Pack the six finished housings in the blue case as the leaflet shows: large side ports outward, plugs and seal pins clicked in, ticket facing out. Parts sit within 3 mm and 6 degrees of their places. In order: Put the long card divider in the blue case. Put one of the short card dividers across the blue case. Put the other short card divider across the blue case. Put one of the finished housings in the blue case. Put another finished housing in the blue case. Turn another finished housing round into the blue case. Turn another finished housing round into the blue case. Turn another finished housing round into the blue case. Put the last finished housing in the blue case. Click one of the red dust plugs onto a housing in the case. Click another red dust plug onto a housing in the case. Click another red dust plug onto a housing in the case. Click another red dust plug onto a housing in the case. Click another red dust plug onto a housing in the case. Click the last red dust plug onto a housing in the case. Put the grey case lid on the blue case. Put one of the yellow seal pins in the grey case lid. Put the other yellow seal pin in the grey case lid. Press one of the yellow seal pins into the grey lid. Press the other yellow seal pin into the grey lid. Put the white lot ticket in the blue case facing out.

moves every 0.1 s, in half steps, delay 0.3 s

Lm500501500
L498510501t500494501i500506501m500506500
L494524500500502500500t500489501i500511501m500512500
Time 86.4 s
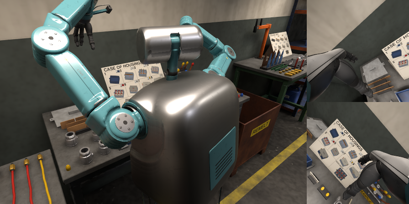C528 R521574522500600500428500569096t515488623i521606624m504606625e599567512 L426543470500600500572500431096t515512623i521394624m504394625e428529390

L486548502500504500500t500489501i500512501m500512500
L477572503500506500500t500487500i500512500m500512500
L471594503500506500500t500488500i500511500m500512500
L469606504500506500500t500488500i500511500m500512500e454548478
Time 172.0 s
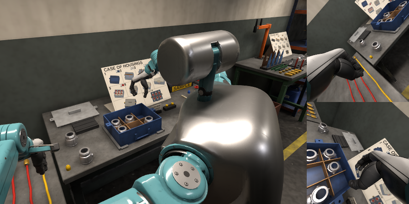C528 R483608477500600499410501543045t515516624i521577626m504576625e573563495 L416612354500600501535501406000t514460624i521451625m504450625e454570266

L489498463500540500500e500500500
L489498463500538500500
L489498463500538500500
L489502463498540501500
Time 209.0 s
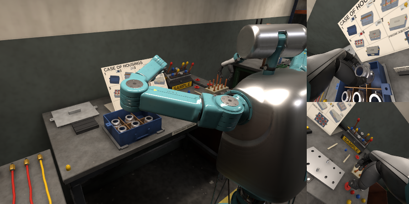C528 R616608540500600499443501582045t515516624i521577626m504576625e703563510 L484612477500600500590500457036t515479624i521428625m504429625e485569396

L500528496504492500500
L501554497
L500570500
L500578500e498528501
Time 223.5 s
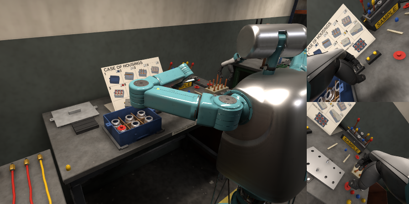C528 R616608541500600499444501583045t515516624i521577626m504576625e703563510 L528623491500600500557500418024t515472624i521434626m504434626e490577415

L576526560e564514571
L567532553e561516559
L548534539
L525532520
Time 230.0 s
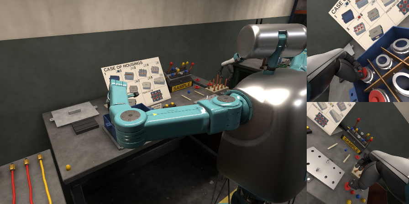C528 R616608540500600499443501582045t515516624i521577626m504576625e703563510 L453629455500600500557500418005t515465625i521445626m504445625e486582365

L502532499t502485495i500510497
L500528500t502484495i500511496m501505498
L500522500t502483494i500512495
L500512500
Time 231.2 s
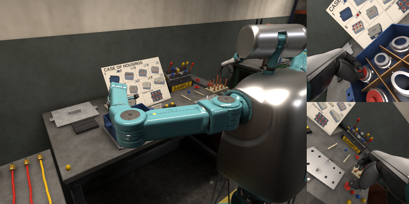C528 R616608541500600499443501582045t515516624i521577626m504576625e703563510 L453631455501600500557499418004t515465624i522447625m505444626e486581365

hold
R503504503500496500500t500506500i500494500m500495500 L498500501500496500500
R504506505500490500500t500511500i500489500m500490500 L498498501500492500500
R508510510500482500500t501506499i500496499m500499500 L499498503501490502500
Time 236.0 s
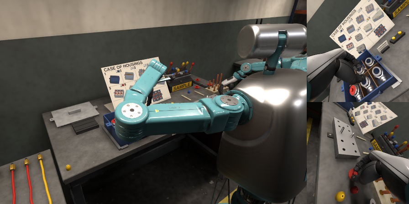C528 R627645552500600500402500518012t515533625i521561625m504560625e706577510 L492608454500600500556500417022t515472624i521435626m504434626e486575365

Rt501509497i500496498m500498498
Rt501516496i500492498m500497498
Rt502520493i499489496m501496497
Rt501518494
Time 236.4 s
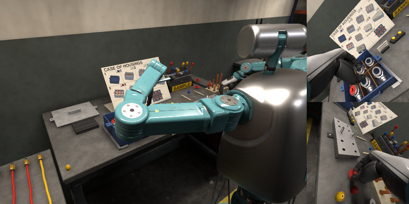C528 R626645552500600500402500518008t515534625i521559626m504555626e706577510 L492608454500600500556500417022t515472624i521435626m504434626e486575365

Rm501494497
R500494500
R500480500
R498458501
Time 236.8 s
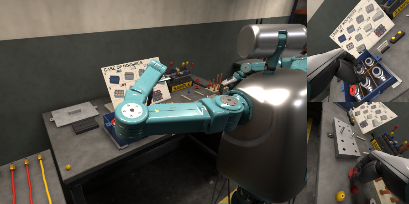C528 R627645552500600500402500518005t515538624i521558625m504556625e706577510 L492608454500600500556500417022t515472624i521435626m504434626e486575365

R498436501
R484426492500504500500
R459432474500508500500
R433448458499510498500e479472517
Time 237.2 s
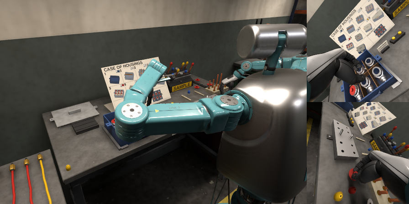C528 R626639552500600500402500518005t515538624i521558625m504556625e708576509 L492608454500600500556500417022t515472624i521435626m504434626e486575365

R417466450499512498500e463466526
R411480446500514500500e453464528
R410486444501516502500e443462530
R408488445498516501500
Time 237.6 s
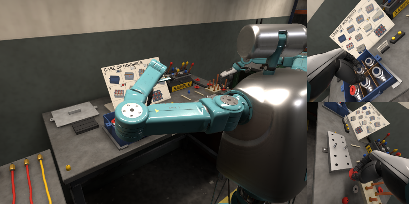C528 R619627547500600500403500523005t515538624i521558625m504556625e706573510 L492608454500600500556500417022t515472624i521435626m504434626e486575365

R408490443498514501500
R407492441501514502500
R409492442501516502500
R408494443498516501500e400464519
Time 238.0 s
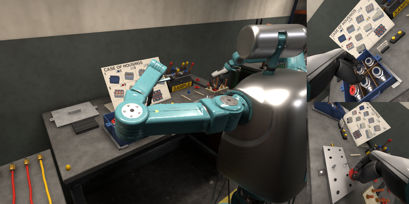C528 R600623536501600500406501533005t515538624i521558625m504556625e693565517 L492608454500600500556500417022t515472624i521435626m504434626e486575365

R408496445498516501500
R408494443501514502500
R409496442501514502500
R408496445501516502500e387480488
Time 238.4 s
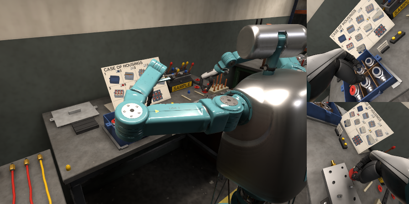C528 R581622523501600500410501543005t515538624i521558625m504556625e674558522 L492608454500600500556500417022t515472624i521435626m504434626e486575365

R408498443500516500500
R408496443500514500500
R409498442500514500500
R413498447501514502500e400496456
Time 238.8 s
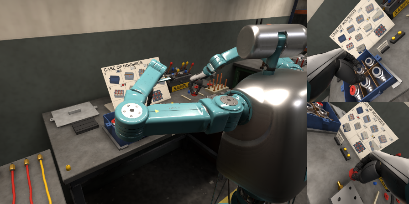C528 R561621511500600500415500552005t515538624i521558625m504556625e650554522 L492608454500600500556500417022t515472624i521435626m504434626e486575365

R421500450501512502500
R437500461501510502500
R456500472501508502500t501515495
R477500486
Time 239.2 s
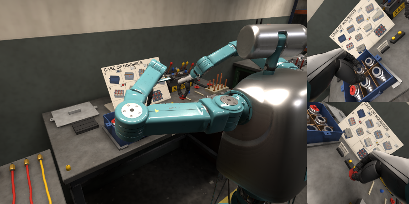C528 R540621498501600500422501562005t515538624i521558625m504556625e622552512 L492608454500600500556500417022t515472624i521435626m504434626e486575365

R491500493
hold
hold
R500500500
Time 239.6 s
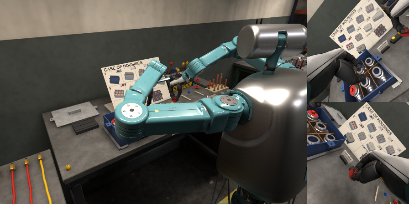C528 R532621493500600500425500566005t515537625i521558625m504556625e615554508 L492608454500600500556500417022t515472624i521435626m504434626e486575365

B502498507
B505495520
B509492535
B513489548
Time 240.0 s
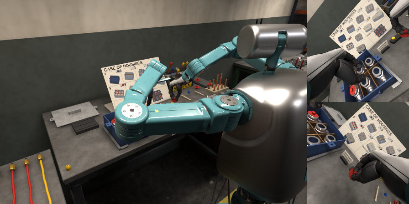C528 R532621493500600500424500565005t515537625i521558625m504556625e615554508 L492608454500600500556500417022t515472624i521435626m504434626e486575365

B516487559
B518485566
B519484571
B519484572
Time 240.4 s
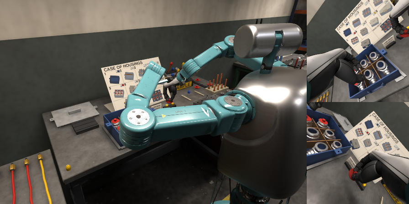C528 R522621487500600500417500556005t515537625i521558625m504556625e605554511 L487608444500600500566500425022t515472624i521435626m504434626e491575357

B519485570
B518486565
B515487558
B512489548
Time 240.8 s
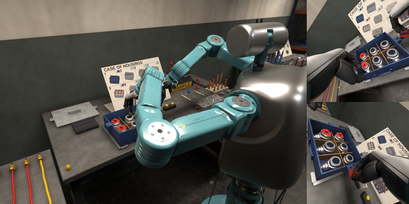C528 R506621475500600500407500537005t515537625i521558625m504556625e583554516 L482608426500600500580500440022t515472624i521435626m504434626e503575341

B509492535
B505495521
hold
hold
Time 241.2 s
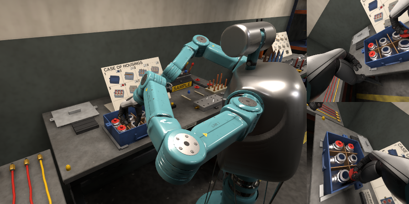C528 R496621463500600500402500521005t515537625i521558625m504556625e563554516 L480608411500600500589500455022t515472624i521435626m504434626e516575330

hold
hold
R503512501
R504522500
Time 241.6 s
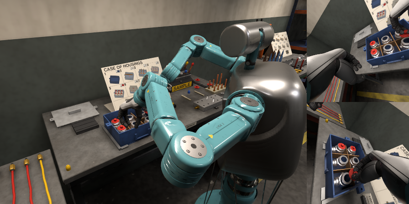C528 R495621461500600500402500519005t515537625i521558625m504556625e559554516 L480608408500600500590500457022t515472624i521435626m504434626e519575328

R503528501
R500528500
R500530500
R500528500500498500500
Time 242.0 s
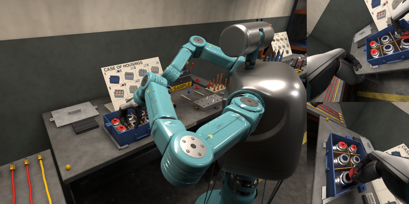C528 R495624462500600500402500519005t515537625i521558625m504556625e559556516 L480608408500600500590500457022t515472624i521435626m504434626e519575328

R500528500
R500528500
R500526500
R501530502
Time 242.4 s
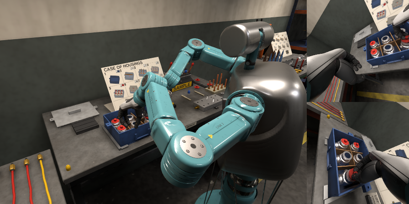C528 R495630462500600500402500518005t515537625i521558625m504556625e558559516 L480608408500600500590500457022t515472624i521435626m504434626e519575328

R501530502t502517494m500495498e497508497
hold
R501522502
R501512502
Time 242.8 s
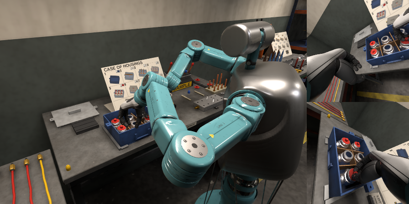C528 R495631462499600500402499518005t515537625i521558625m504556625e557560516 L480607408499600500590500457022t515472624i521435626m504434626e519575328

R501504502
R500496500
R500494500
hold
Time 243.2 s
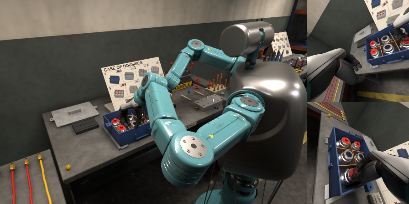C528 R496631462500600500402500518005t515538624i521558625m504556625e557559516 L480608408500600500590500457022t515472624i521435626m504434626e519575328

Rt501512496i500493498m500496498
hold
hold
Ri499492497
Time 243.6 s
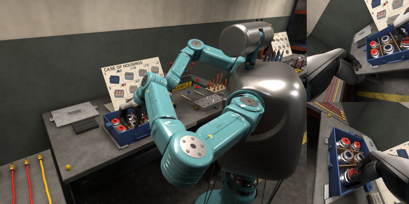C528 R496631462500600500402500518005t515538624i521558625m504556625e558559516 L480608408500600500590500457022t515472624i521435626m504434626e519575328

hold
hold
R500498500498502501500
R500502500
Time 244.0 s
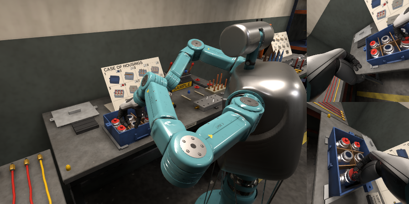C528 R496630462500600500402500518005t515537624i521559625m503556625e558559516 L480608408500600500590500457022t515472624i521435626m504434626e519575328

R500508500
R499510498t500506498i500496499m501498499
Rt501500500i500500501m500499500
Rt500499500i500501500m500501500
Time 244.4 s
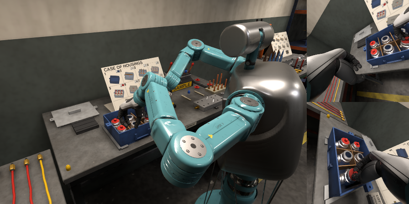C528 R496631462500600500402500519005t515537624i521559625m503556625e558559516 L480608408500600500590500457022t515472624i521435626m504434626e519575328

Rt500498500i500502500m500502500
Rt500498500i500503500m500502500
Rt500497500i500503500m500503500
Rt500491500i500508500m500508500
Rt500489500i500509500m500509500
Rt500489500i500510500m501506500
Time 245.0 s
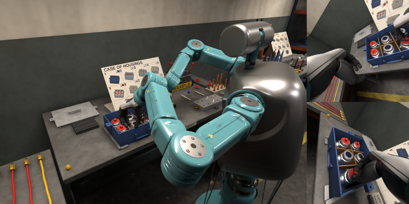C528 R495631461499600499402499519009t515536624i521560626m503558625e557560516 L480608408500600500590500457022t515472624i521435626m504434626e519575328

Rt500494500m501504500
Rt500501500i500505500
Ri500499500
Rt500503500i500495500
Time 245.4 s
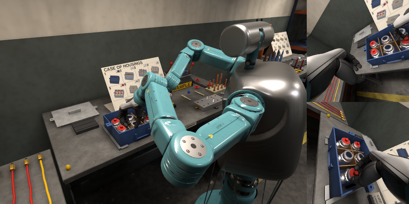C528 R495631461499600499402499519025t515527624i521567625m504565625e557560516 L480608408500600500590500457022t515472624i521435626m504434626e519575328

R500500500i500494500m500501501
R500494500
R500480500i500497500m500501502
R506462510t500499500i500499500m500501501
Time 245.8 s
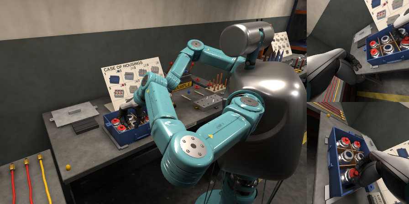C528 R495631461499600500402499519025t515527624i521569625m504566624e557560516 L480608408500600500590500457022t515472624i521435626m504434626e519575328

R517448530500502500500m499500500e526462526
R530442553500504500500m500499499
R542444571500506500500
R549452584499508498500
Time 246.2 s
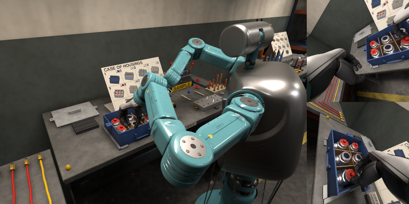C528 R497625464499600500402499519024t515527624i521566625m504567626e560555519 L480608408500600500590500457022t515472624i521435626m504434626e519575328

R551456589499508498500e571472573
R554458590501508497500e577472568
R556462590502508499500e581482566
R555462592502508499500e584490563
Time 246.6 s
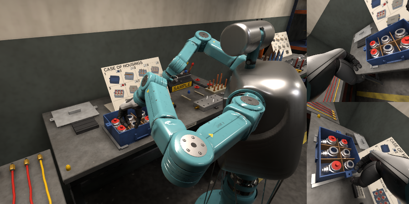C528 R506614481499600499403499524024t515527624i521566625m504566625e573548534 L480608408500600500590500457022t515472624i521435626m504434626e519575328

R555466592499508498500e589496559
R553468593499508498500
R553468593501508497500
R555470592502508499500
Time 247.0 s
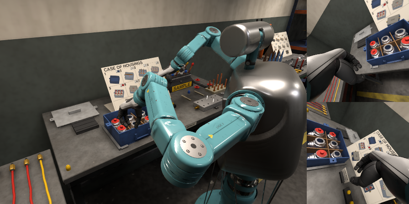C528 R516607497499600500404499529024t515527624i521566625m504566625e586546544 L480608408500600500590500457022t515472624i521435626m504434626e519575328

R555472592502508499500
R556474594499508498500e594524529
R556474594499510498500
R556476594500510500500
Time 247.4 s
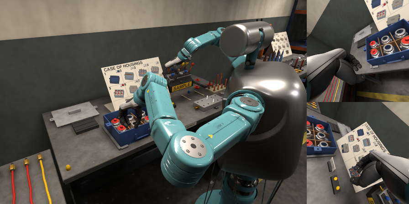C528 R529600519499600500406499535024t515527624i521566625m504566625e610550557 L480608408500600500590500457022t515472624i521435626m504434626e519575328

R556478594502508499500
R556480594502508499500
R556482594501508497500
R556484596501508497500
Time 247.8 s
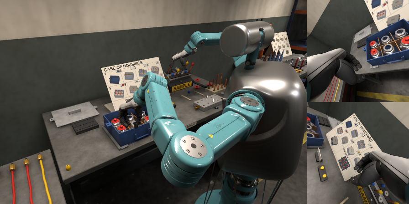C528 R539595537499600499408499540024t515527624i521566625m504566625e625555561 L480608408500600500590500457022t515472624i521435626m504434626e519575328

R556486596500508500500
R556488596500510500500
R556492596502510499500
R554494597502508499500
